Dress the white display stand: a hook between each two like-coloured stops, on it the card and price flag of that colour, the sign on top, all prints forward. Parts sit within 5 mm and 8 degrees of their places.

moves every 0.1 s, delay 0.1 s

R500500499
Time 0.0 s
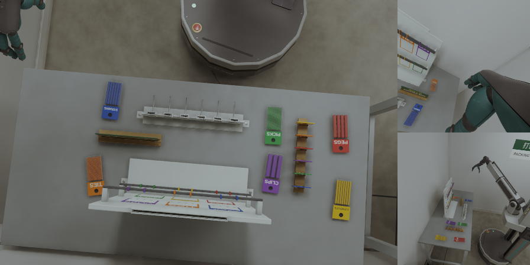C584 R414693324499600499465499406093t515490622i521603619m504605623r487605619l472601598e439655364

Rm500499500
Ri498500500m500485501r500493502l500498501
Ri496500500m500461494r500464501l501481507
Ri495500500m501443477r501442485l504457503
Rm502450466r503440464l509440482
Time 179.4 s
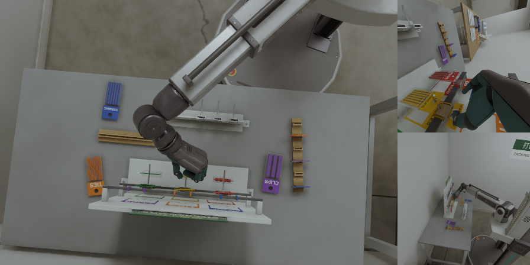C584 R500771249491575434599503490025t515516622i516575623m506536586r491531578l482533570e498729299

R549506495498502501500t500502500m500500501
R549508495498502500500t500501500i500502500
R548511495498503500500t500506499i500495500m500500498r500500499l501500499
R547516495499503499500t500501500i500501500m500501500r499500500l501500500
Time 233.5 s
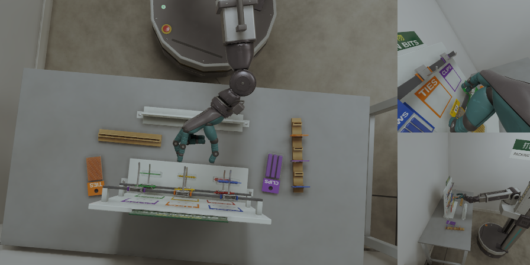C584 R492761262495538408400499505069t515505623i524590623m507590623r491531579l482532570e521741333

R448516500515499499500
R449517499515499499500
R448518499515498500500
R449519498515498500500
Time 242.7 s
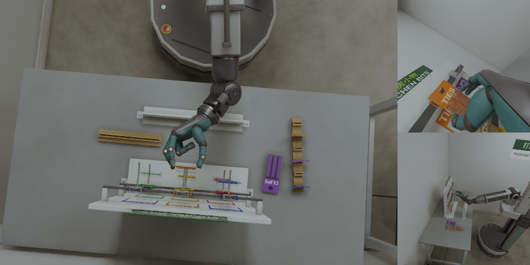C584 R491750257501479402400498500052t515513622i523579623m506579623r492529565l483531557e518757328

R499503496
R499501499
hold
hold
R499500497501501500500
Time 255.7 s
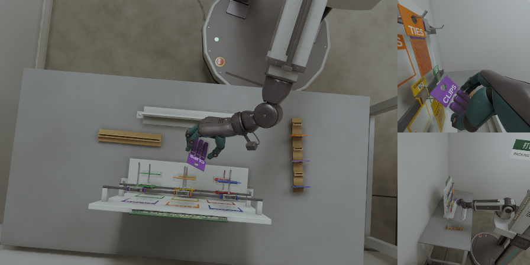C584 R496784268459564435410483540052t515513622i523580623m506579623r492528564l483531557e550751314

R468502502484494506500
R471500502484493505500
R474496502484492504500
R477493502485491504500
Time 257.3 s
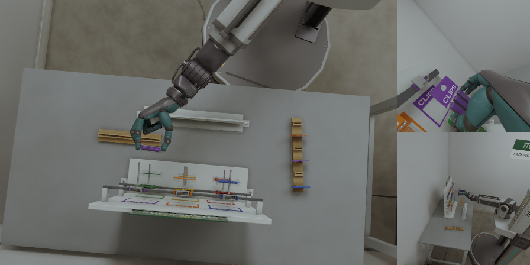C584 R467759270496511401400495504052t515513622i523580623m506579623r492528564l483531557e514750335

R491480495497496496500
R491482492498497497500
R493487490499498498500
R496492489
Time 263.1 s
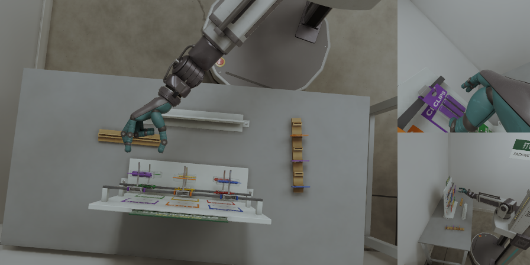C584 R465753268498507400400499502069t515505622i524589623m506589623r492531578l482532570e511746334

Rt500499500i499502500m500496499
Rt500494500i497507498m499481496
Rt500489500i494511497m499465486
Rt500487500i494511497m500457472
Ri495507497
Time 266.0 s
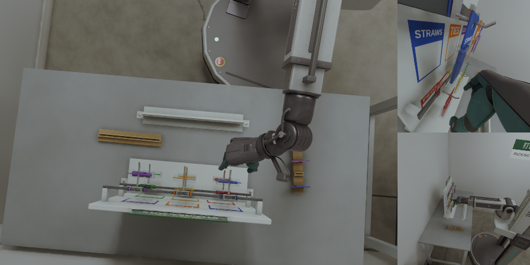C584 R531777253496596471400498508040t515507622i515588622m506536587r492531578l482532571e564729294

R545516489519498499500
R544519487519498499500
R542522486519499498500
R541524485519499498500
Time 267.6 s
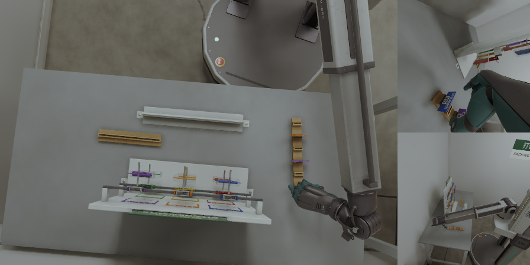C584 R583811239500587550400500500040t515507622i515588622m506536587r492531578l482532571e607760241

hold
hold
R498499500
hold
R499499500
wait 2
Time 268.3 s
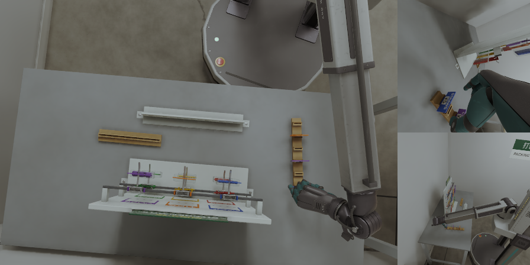C584 R583811239500587549400500500040t515507622i515588622m506536587r492531578l482532571e606760242

R499507499
R498514498
R498516498
R499515499t500501500i500499500
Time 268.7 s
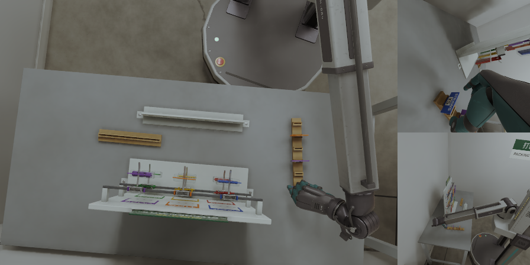C584 R583815239500587549400500500040t515507622i515588622m506536587r492531578l482532571e606762241

R499514500t500505500i500495500
R499511500t500504500
R499506500i500494500
Ri500493500
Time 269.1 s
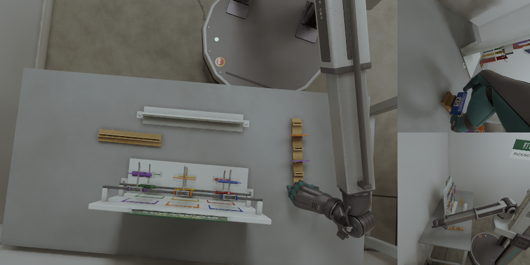C584 R583820238500587549400500500034t515511622i515583622m506536587r492531578l482532571e606768241

Rt500501500i500491500
Ri500497500
Rt500504500i500496501m500500499r500500499
Rt500509499i500492500m500499497r500499496l501499497
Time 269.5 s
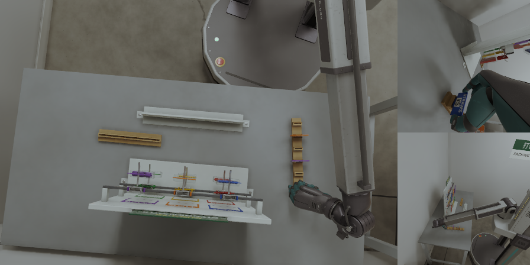C584 R583820238500587549400500500032t515511622i515579623m506536587r492531578l482532570e606768241

R500499500t501512498i501487499m500498496l502499496
R499494500i501487499m500498496r500499496
R499488500500499499500i501486499m500498496r500499496l502499496
R498480500500497499500t500510499m500498496r500499496l501499496
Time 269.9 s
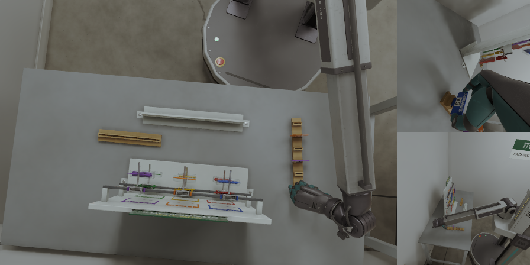C584 R583818238500587549400500499029t516513622i515579623m506534582r492530574l483531566e606766241

R496475501500494499500m501499496r500499496l501499496
R494472502500488498500m501499496r500499496l501499496
R492472502500484498500m500499496r500499496l501500497
R490473502500482498500m500499496r500499496
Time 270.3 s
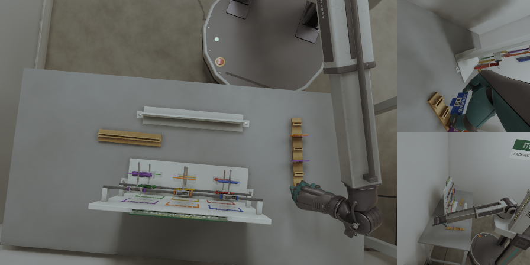C584 R580806239494587549402503483028t516512622i515578623m507532577r492529570l484530560e606755247

R490475502500481498500t499511498m500499496r500499496l500501498
R489476503500481498500
R489476503501482498500m500500497r500500497l500501498
R489476502501482498500
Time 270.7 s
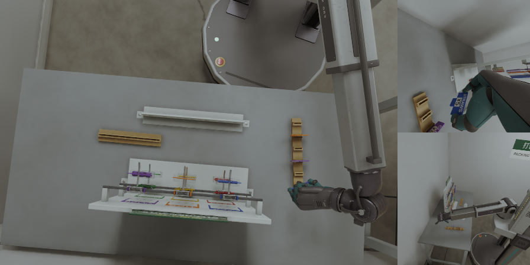C584 R576795240483587546411506456028t515512622i515578623m507531573r492528566l483531558e603744257

R489477502500481498500
R488477502500481498500m500501498r500501498
R488477502500482497500
R488477503500482497500
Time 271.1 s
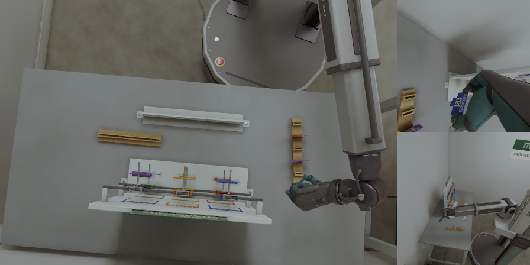C584 R570785241473588540427509432028t515512622i515578623m507532570r492529565l483531557e598734267

R488477503500481498500
R488477503500481498500
R488476503500482498500
R489476503500482498500
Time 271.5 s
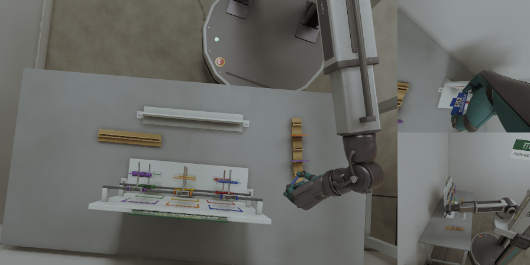C584 R565774242466588531450511414028t515512622i515578623m507532570r492529564l483531557e591724276

R488477503500481498500
R488477504500481498500
R488477504501482498500
R488477503501482498500
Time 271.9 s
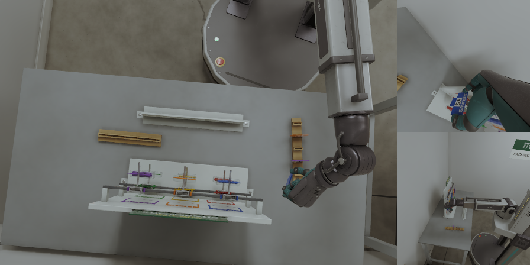C584 R561764243460589521476513404028t515512622i515578623m507532570r492529564l483531557e583715285

R488477503500481498500
R488477503500481499500
R487476503500481499500
R486477503500482499500
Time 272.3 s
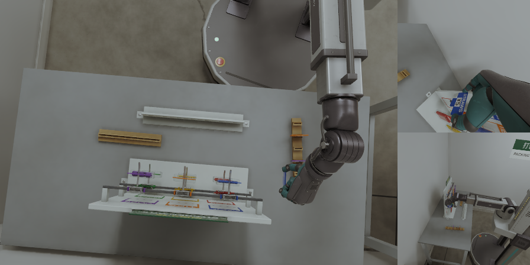C584 R556753244457590509505513401028t515512622i515578623m507532570r492529564l483531557e573706291

R486478503499482499500
R485478502499481500500
R484478503499481500500
R484479503498481500500
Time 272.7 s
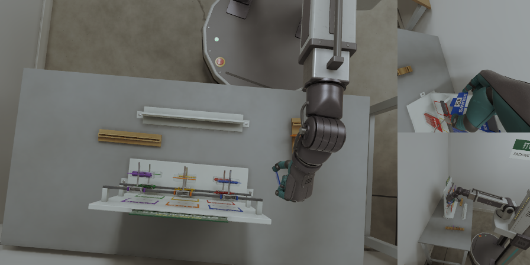C584 R550743245457590496533511406028t515512622i515578623m507532570r492529564l483531557e563698296

R484480503498481500500
R483481502498482500500
R483482501497482499500
R483483501497481499500
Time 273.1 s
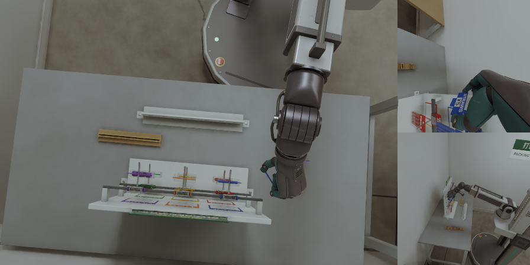C584 R544735246459590482555509417028t515512622i515578623m507532570r492529564l483531557e554693299

R483483500497481500500
R483484499497482500500
R482485498497482500500
R482486497497481500500
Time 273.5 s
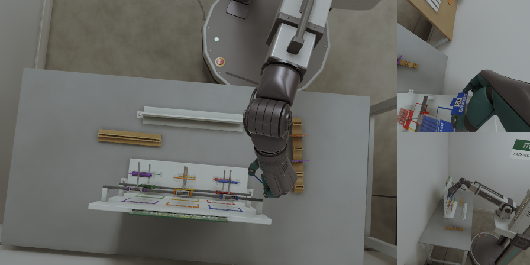C584 R536727246468588465579505438028t515512622i515578623m507532570r492529564l483531557e537687299

R481486496497482500500
R480487495497482499500
R480489495497482499500
R479491493497481499500
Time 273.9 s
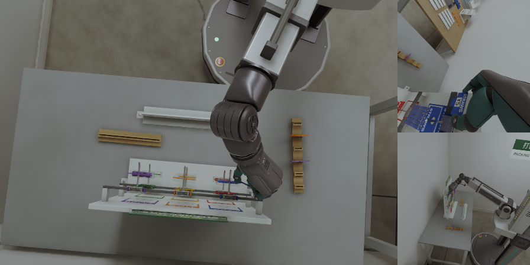C584 R529721244479586453593502463028t514512622i515578623m507532570r492529564l483531557e523683295

R479492492497482499500
R479495492497483499500
R481499492498485499500
R486503492499490499500
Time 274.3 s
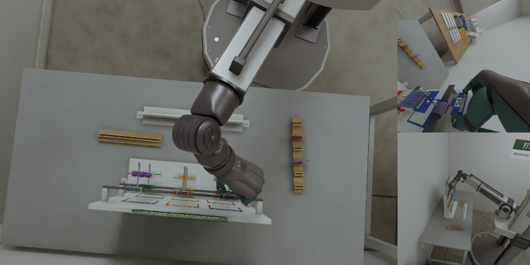C584 R520719240494584446599500488028t515512622i515578623m507532570r492529564l483531557e508682287

R492507493499495499500
R496506496
hold
hold
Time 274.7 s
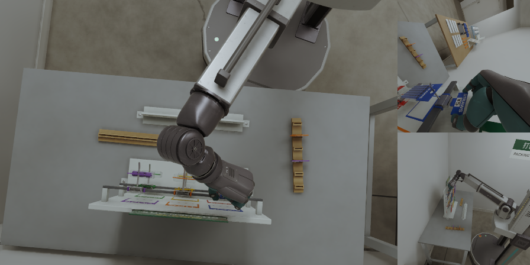C584 R518721238497584445600499493028t515512622i515578623m507532570r492529564l483531557e505684285

R499500500501500499500
R499501499501500498500
R499503499
R499505500500500499500
R499506500
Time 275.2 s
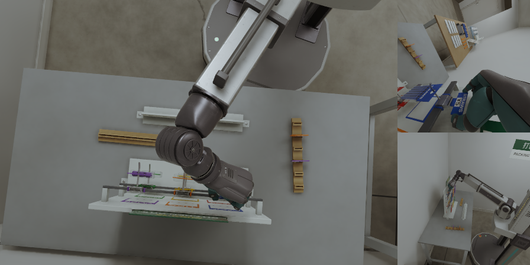C584 R518722238498584446600497493028t515512622i515578623m507532570r492529564l483531557e504685284

R499505500
R500503500
hold
hold
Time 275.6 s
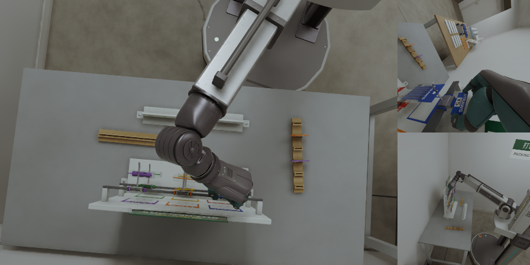C584 R518723238499584446600497493028t514512622i515578623m507532570r492529564l483531557e504686284

R499500499500499500500
hold
hold
R499502500501499500500
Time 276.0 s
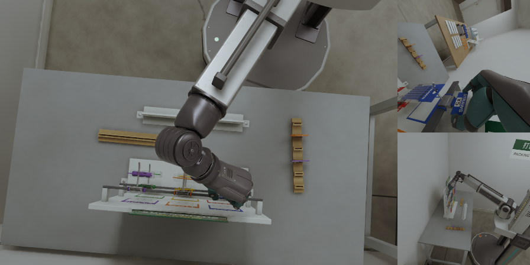C584 R518723238499584446600497494028t514512622i515578623m507532570r492529564l483531557e504686284

R499503500501498499500
R499503500500497499500
R499503500t500508499i501490499
R499502500500499499500t500503500i500497500
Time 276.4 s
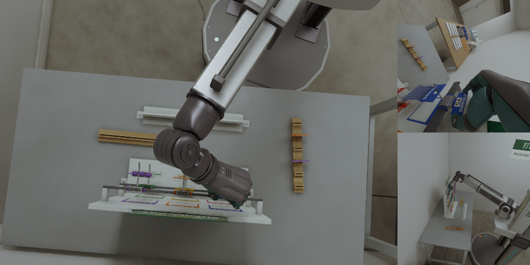C584 R518725238502584446600496497028t514512622i515578623m507532570r492529564l483531557e503687283

Rt500499500i500501500r500501500
Rr500500501
Rt500499500r500499500
Rt500499500i500501500r500500499
Rt500497500i500503500r500500499
Rt501493499i501508499m500501505r500500503l500500503
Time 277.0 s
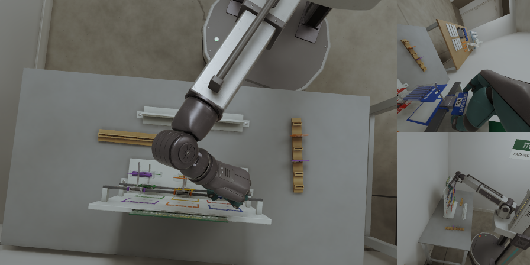C584 R518725238503584446600495497032t514510622i515581623m507532570r493529565l483531557e502688283

Rt501496499m500502509r499501507l499500505
Ri500504500m500502509r499501505l499501510
Rt500501500m499503509r499502508l500501507
Rm499502507r500501503
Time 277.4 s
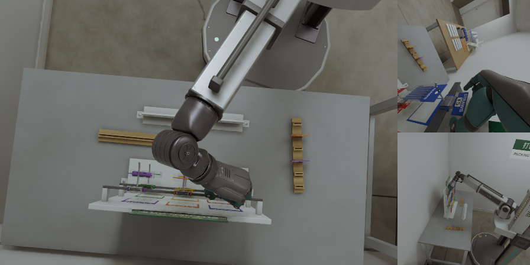C584 R518725238503584446600495497041t515505622i515588622m507534579r492530571l482531564e502688283

Rm499501506r500501503l500501502
Rm500501502r500501503l500501502
Rm500501502l500501502
Rl500500504
hold
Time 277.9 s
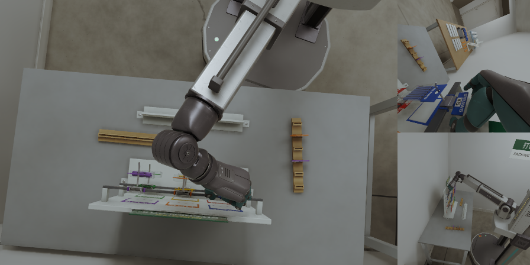C584 R518725238503584446600495497041t515506622i515588622m506537586r492532578l482532569e502688283

Rm500500501l500500501
R500496504l500500501
R501493510
R503492514501503501500
R506493515502506501500
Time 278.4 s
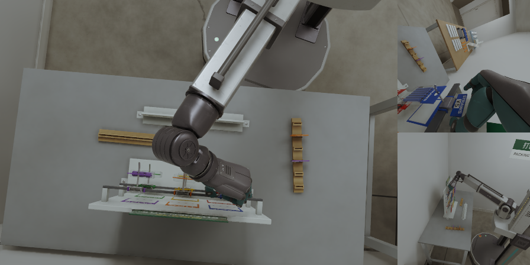C584 R519723241502584446600495497041t515506622i515588622m506537587r492532578l482532570e503686285

R510498513502511501500
R513503510503515502500
R515507508504517502500
R515509506504518502500
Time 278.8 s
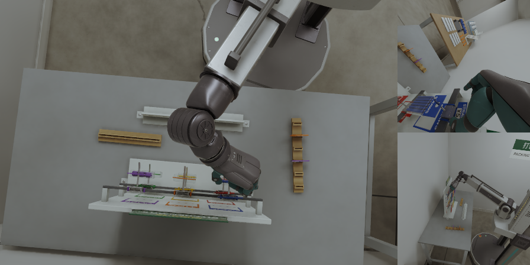C584 R523723247490586451598498478041t515506622i515588622m506536587r492532578l482532570e515685296

R514510506503518502500
R513510506503518501500
R513511505504518501500
R513512504504517501500
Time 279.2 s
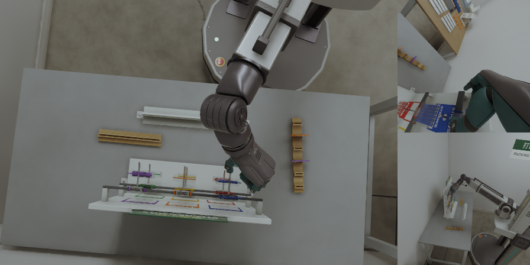C584 R529727250476588460588502452041t515506622i515588622m506536587r492532578l482532570e528688302

R513512504504517501500
R513513504504518501500
R512514504504518501500
R512515504503518501500
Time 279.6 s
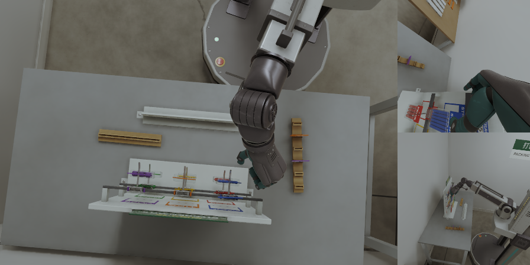C584 R535733252466590474572507430041t515506622i515588622m506536587r492532578l482532570e540691305

R513515504503518501500
R513515504504517501500
R513516503503517501500
R513517503503518501500
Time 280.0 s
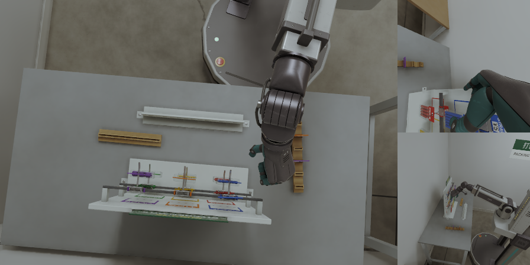C584 R541740255459591489550512414041t515506622i515588622m506536587r492532578l482532570e552696306

R513518504503518501500
R513518504502518501500
R513519505502518500500
R512519505502518500500
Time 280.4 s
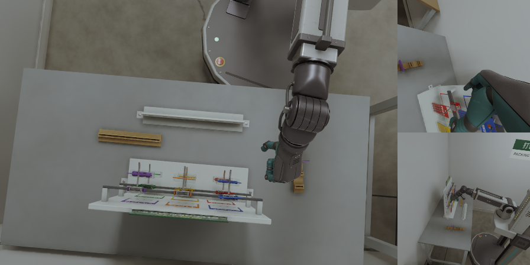C584 R547748257457590503525515404041t515506622i515588622m506536587r492532578l482532570e563702305

R512520505501518501500
R512520506501519501500
R512520506501519501500
R511520506500518502500
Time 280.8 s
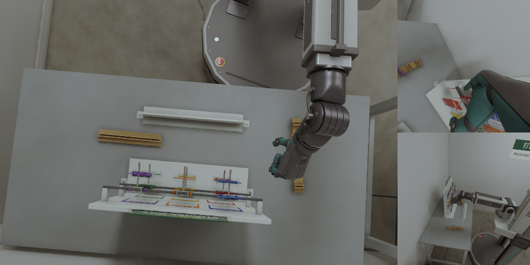C584 R553757260459590517497517402041t515506622i515588622m506536587r492532578l482532570e573709303

R511520506500518502500
R511520507500518501500
R511520506499518502500
R511520507499518502500
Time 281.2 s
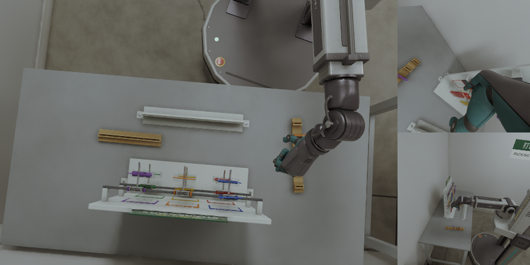C584 R558766264463589527469516406041t515506622i515588622m506536587r492532578l482532570e582717301

R511520507500518502500
R511520507500518502500
R511521507500518503500
R511521508500518503500
